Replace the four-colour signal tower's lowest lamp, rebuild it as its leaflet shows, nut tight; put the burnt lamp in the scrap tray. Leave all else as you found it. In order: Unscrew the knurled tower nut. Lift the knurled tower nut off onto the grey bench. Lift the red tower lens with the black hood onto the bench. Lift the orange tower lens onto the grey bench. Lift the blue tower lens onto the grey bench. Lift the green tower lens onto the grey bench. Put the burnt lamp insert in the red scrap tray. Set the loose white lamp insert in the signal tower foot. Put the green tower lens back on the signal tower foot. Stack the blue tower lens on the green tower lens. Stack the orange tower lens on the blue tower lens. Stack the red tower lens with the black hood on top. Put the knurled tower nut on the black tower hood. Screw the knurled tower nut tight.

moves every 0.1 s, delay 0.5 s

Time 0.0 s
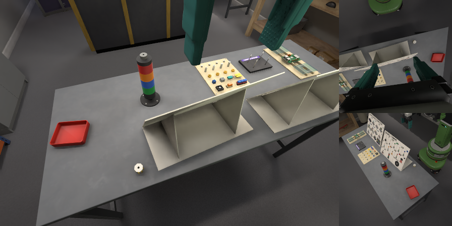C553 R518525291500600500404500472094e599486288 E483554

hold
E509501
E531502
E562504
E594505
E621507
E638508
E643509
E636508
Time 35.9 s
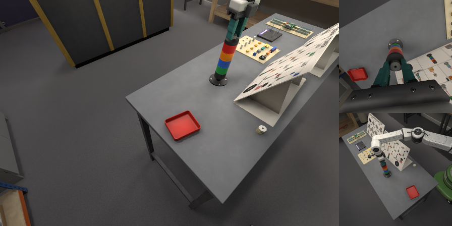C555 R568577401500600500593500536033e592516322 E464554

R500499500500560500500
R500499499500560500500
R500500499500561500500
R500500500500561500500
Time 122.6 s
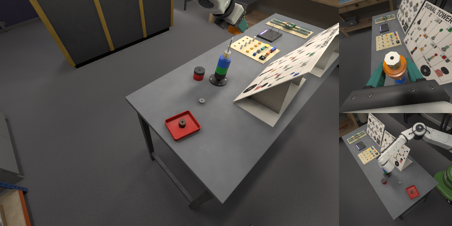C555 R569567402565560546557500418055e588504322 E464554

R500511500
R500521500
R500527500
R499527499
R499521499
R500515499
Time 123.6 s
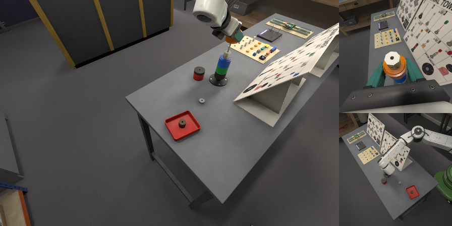C555 R569578403566560546557500418055e586511324 E464554

R500506500
hold
R500504499
hold
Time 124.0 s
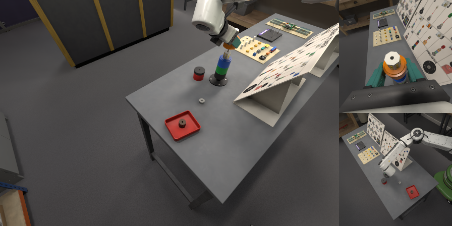C555 R569583403565560546557500418055e586513324 E464554

hold
R501503500
R502502500
hold
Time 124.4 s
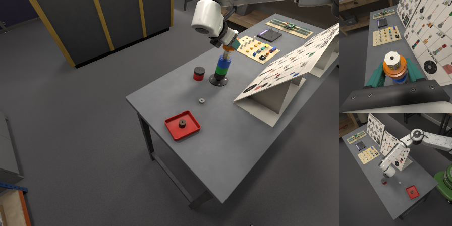C555 R570584403566560546557500418055e586514324 E464554

R501502500
R499502499
R498502498
R498502498
hold
R499502500
R499502502
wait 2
R501502500
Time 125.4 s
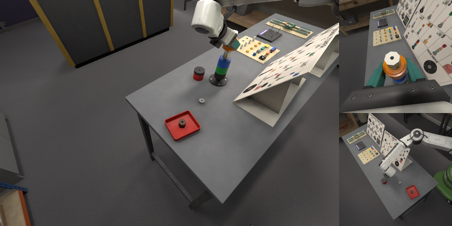C555 R569584403566560546557500418055e586514324 E464554

R502502498
hold
hold
R500499500
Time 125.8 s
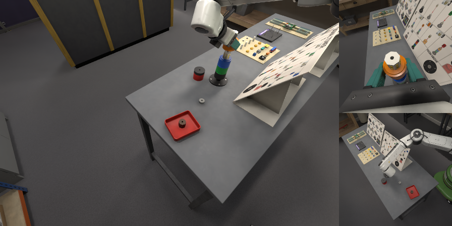C555 R569584403566560546557500418055e585514325 E464554

R499499501
R499500501
R499502500
hold
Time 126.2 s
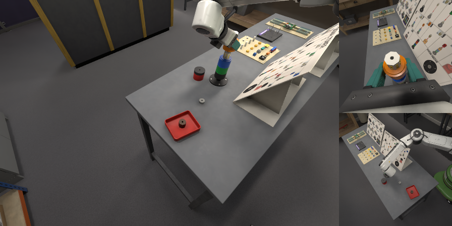C555 R570585402565560546558500418055e586514324 E464554

hold
hold
R500504500
R500510500
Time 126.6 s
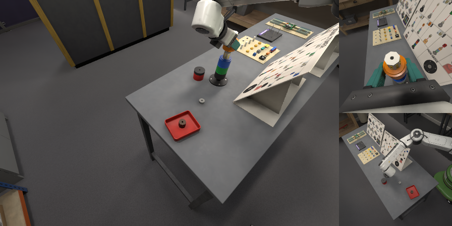C555 R570585403565560546557500418055e586515324 E464554

R500517500
R500520500
R500517499
R500511499
R500507500
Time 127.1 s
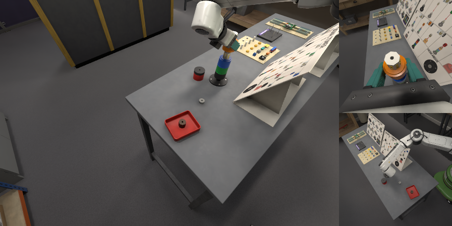C555 R569587403565560546557500418055e586516325 E464554

R500506500
R500505500
R500503500
R500502500
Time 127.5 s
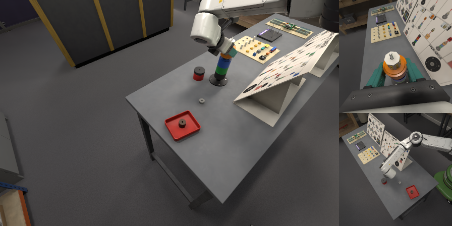C555 R570594403565560546557500418055e585520325 E464554

hold
hold
R500501500500500500517
hold
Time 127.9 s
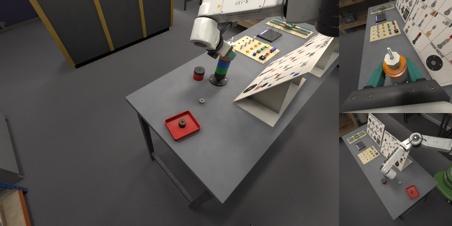C555 R569597403565560546557500418055e584522326 E464554

hold
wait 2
R500499499
hold
hold
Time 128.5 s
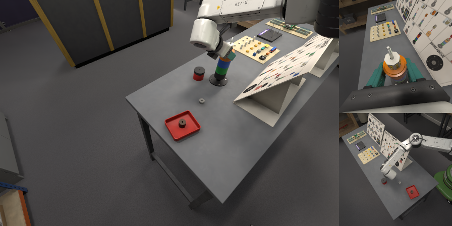C555 R569597403566560546557500418055e584522326 E464554

hold
hold
hold
R496497497
R491494493
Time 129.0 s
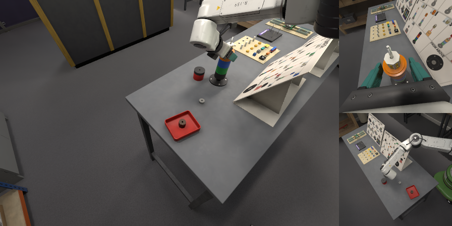C555 R569597403566560546557500418072e584522326 E464554

R482489487
R475486484
R473489487
R475496494501499499500
R480507506502497497500
R483517516502496496500
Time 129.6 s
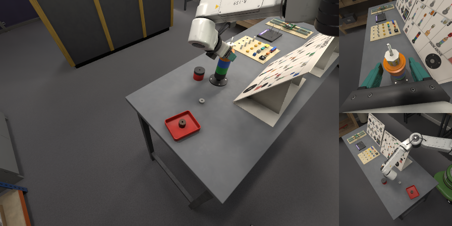C555 R567595401566560546557500418072e584521326 E464554

R479529518502496496500
R473536514503496496500
R470537509503496497500
R474532504503497497500
